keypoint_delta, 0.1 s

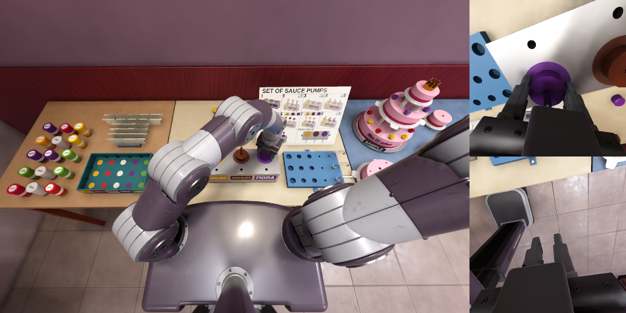R 412 563 133, 0 100 0, 100 0 0, 21. L 139 749 409, 0 100 -1, -87 0 49, 53. Base. Head 0 62. Camera 881, 0 88 47, 100 0 0

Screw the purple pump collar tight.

R500500500500500500500500500 L500500500487500507513500492
